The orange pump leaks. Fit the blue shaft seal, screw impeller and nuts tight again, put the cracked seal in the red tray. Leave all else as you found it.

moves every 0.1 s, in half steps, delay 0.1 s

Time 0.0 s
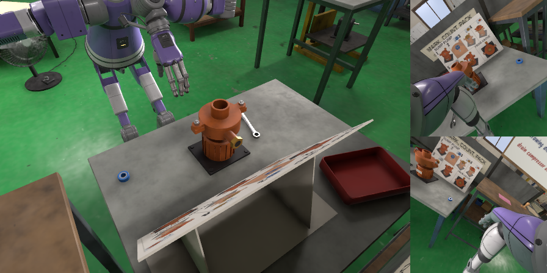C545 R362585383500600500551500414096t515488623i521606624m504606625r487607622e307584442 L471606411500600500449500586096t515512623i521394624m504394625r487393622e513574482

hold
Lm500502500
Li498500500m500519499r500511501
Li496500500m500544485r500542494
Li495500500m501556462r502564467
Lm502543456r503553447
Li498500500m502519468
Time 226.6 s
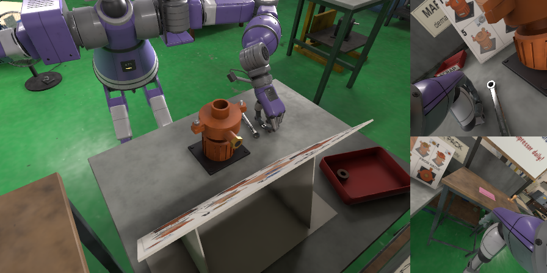C545 R357585342500600500536500407096t515488623i521606624m504606625r487607622e312585409 L544641397500600500448500585002t518467606i519442607m507456573r490460565e550581491

Lt500495498m500500497r500500497
Lm500500497
Lm500500497r500500497
hold
Lm500500497r500499497
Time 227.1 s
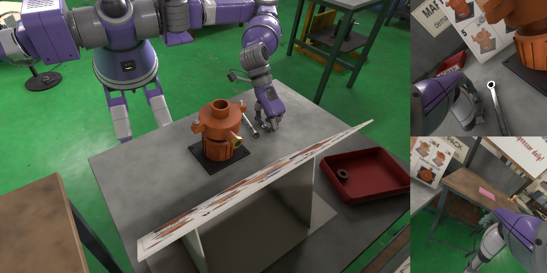C545 R357585342500600500536500407096t515488623i521606624m504606625r487607622e312585409 L544640397500600500448500585002t518466606i519442608m507456568r490460560e550581491

L500500500
L500496500
L500492500i501506497m500500497r500499498
L500486500
L500476500
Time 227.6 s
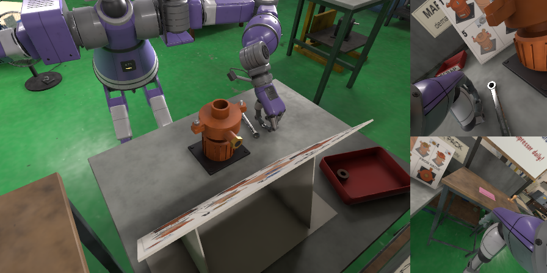C545 R357585342500600500536500407096t515488623i521606624m504606625r487607622e312585409 L544639397500600500448500585002t518466606i519442608m507456564r490458557e550581491

L500462500m500499499r500499499
L500446500
L500428500
L496414498500496500500
Re499500498 L487408492500482500500e504474471
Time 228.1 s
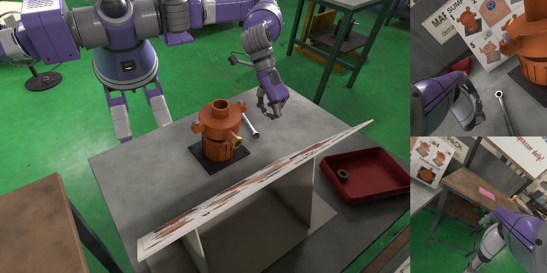C545 R357585342500600500536500407096t515488623i521606624m504606625r487607622e312585409 L544625397500600500447500585002t518466606i519442608m507455563r490457555e550580492

L477410484501466502500
L465424477503450501500
L458442473502438499500
L454454468502434499500e491446387
Re498494504 L455462470500434500500
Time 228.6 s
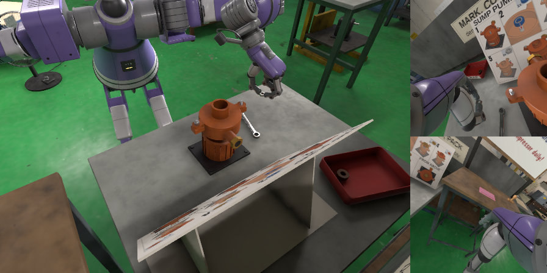C545 R357585342500600500536500407096t515488623i521606624m504606625r487607622e312585409 L537606392500600500421500561002t518466606i519442608m507455563r490457555e551571475

L454464471500432500500
L454470471502434499500e459448393
L454478468502434499500e446426409
L460486474502442499500e444426432
L474506484500458500500e461460454
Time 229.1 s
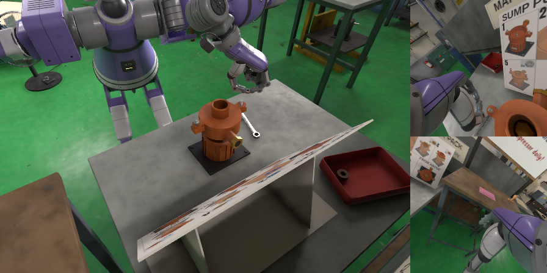C545 R357585342500600500536500407096t515488623i521606624m504606625r487607622e312584409 L524597384500600500400500498002t518466606i519442608m507455563r490457555e542555447

L487524492500478500500e482490473
L495526496500492500500e495506486
L499516498e501508494
L500510500
L500508500
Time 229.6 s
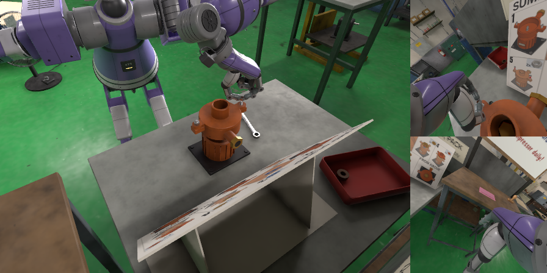C545 R357585342500600500536500407096t515488623i521606624m504606625r487607622e312584409 L521601382500600500401500483002t518466606i519442608m507455563r490457555e537550440

L500510500
L500510500
L500508500
L500506500
hold
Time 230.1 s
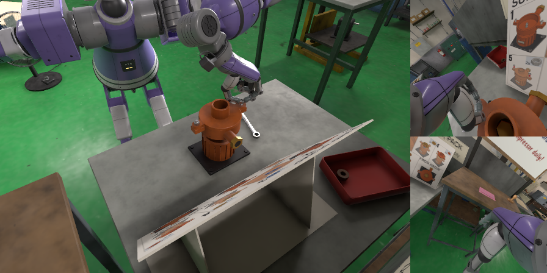C545 R357585342500600500536500407096t515488623i521606624m504606625r487607622e312584409 L521603382500600500401500483002t518466606i519442608m507455563r490457555e537552440

hold
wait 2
L500500500500520500500
L502502499500544500500
L502502499500576500500t500495498i501507496e528506556
L503502498500602500500
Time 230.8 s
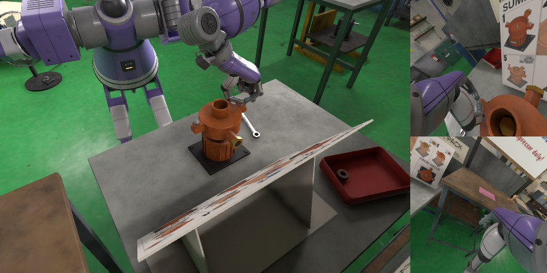C545 R357585342500600500536500407096t515488623i521606624m504606625r487607622e312584409 L521603382500600500400500499002t518466606i519442608m507455563r490457555e539552443

L501502497500616500500e547550591
L501502497500614500500e543570589
L501502497500616500500
L501500497500614500500
L499502498499612503500
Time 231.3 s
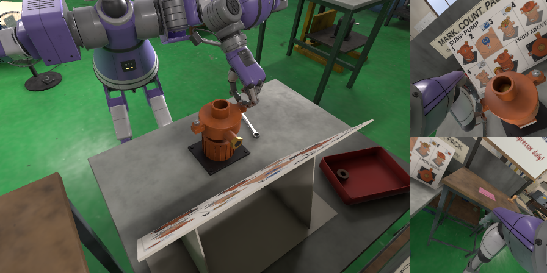C545 R357585342500600500536500407096t515488623i521606624m504606625r487607622e312584409 L522603381500600501446500584002t518466606i518442608m507455563r490457555e550564465

L499502498499606503500
L499502498498602501500
L499502498498598501500
L499500498498572501500t500498499i501504498e498498479
L500498500500516500500t500499500i500501500
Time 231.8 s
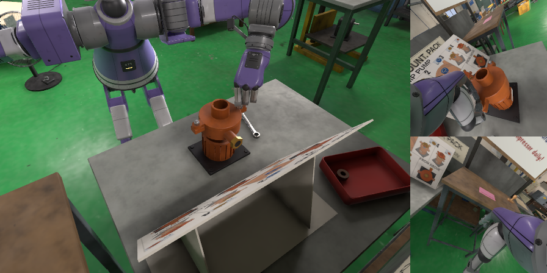C545 R357585342500600500536500407096t515488623i521606624m504606625r487607622e312584409 L521603381500600500542500591002t518466606i518442608m507455563r490457555e551571471

L501498502500460500500t500501500i500499500
L502500503500422500500t500502500i500498500
L502500503500406500500t500503500i500498499
L501500502500398500500t500503500i500497500
L498498501500394500500i499497500
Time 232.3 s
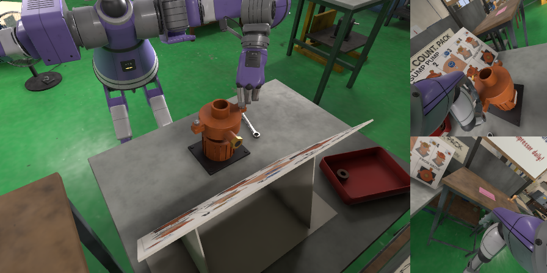C545 R357585342500600500536500407096t515488623i521606624m504606625r487607622e312584409 L522603381500600500507500600005t518468606i518440608m507455563r490457555e551569473

L498500501500390500500
L498500501500386500500t500498500i500502500m500501512r500503511
L498500501500382500500t500495500i501505500
L498500501502384499500i501505500e463464399
L497500502503384498500t500496500i501505500e454458403
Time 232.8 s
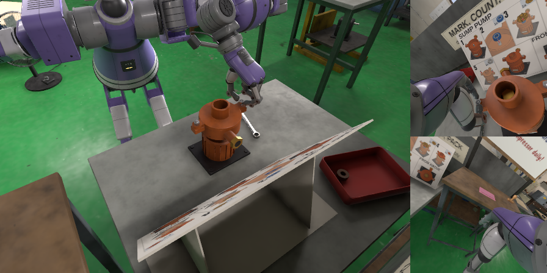C545 R357585342500600500536500407096t515488623i521606624m504606625r487607622e312584409 L522603382499600499417499556005t518468606i518440608m507457571r490460563e548563456

L497502502503394498500t500500499i500501499e447444422
L498502501502444499500t500498498i500503498m500500498r500500498
L500500500502508499500t501496497i501505496m500500497r500500497e497484507
L503502501503566501500e523500548
L502500499500600500500t500495498i501506497m500500497r500500497
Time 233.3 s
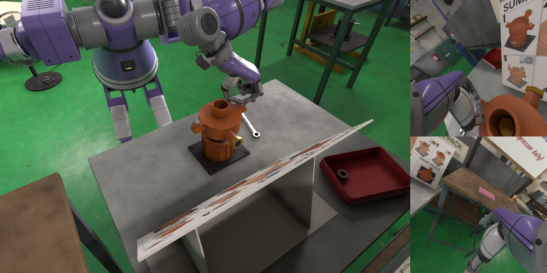C545 R357585342500600500536500407096t515488623i521606624m504606625r487607622e312584409 L521603382500600500400500497002t518466605i518442608m507456573r490460565e540554442

L502502499500616500500m500500497r500500497
L502502499500616500500t500495498m500500497e540560591
L502502499500618500500m500500497r500500497
L502502499500616500500
L501502497500610500500m500500497r500499497
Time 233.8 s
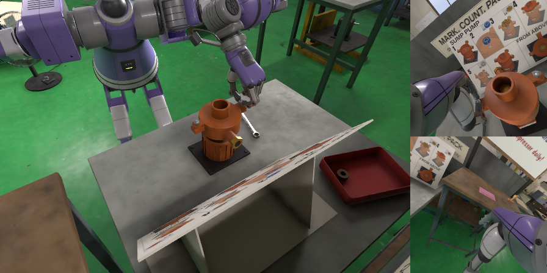C545 R357585342500600500536500407096t515488623i521606624m504606625r487607622e312584409 L521603381500600501445499584002t518466606i518442608m507456568r490460560e550564465

L501502497498604501500
L499502498499604503500m500500497r500499498
L499502498499600503500
L499500498498578501500t500497499i501504499e499504481
L500498500498522501500t500499500i500501500m500500501r500500501
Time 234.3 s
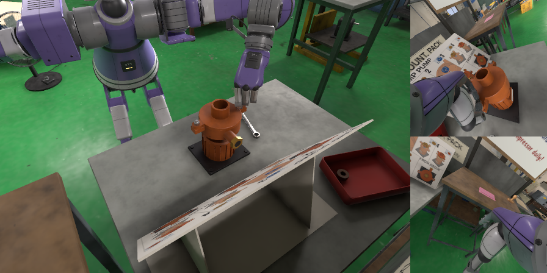C545 R357585342500600500536500407096t515488623i521606624m504606625r487607622e312584409 L521603381500600501540499592001t518466606i518442608m507456564r490459557e551571471

L502498499500466500500t500501500i500499500
L501500502500426500500t500502500i500498500
L502500503500406500500t500503501i500497500e498486511
L501500502500398500500t500504501i499497500
L498500501498394501500t500502499i499497499
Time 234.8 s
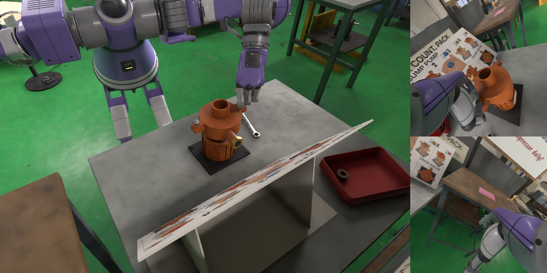C545 R357585342500600500536500407096t515488623i521606624m504606625r487607622e312584409 L522603381500600501508499600005t518468606i518440608m507456565r490459558e551569473

L498500501500390500500t500501499i499497499m500500501
L499498503500386500500t499498500i500502500m499500509r500501508
L498498501499384498500t499496501i500504501
L498500501502382499500t499496501
L497504502503384501500t500496500i501505500e454464400
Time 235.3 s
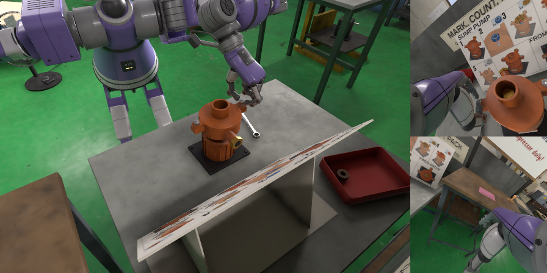C545 R357585342500600500536500407096t515488623i521606624m504606625r487607622e312584409 L522603382499600499418500558006t518469606i518439608m506457572r490460564e548563456

L496504501503388498500t501502500i501506500e448448417
Le465454459
L500500500502506499500t500500499i500502499
L501502502501560502500t500496498i500503497m500500498r500500498
L500502500501596502500t500493497i501505495m500500497r500500497e536514575
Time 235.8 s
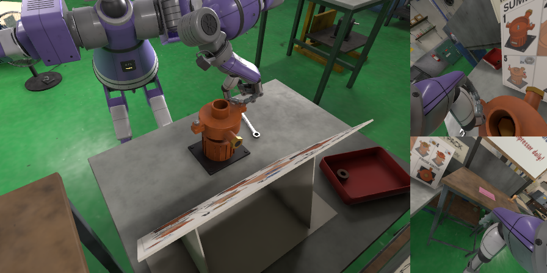C545 R357585342500600500536500407096t515488623i521606624m504606625r487607622e312584409 L521603382500600500400500496004t518469607i519443609m506456574r490460566e539554442

L499500498500612500500i501505496
L501500497500618500500t500494498i501507497m500500497r500500497e544558598
L502500499500618500500m500500497r500500497
L502502499500616500500m500500497
L499502498500612500500m500500497r500500497
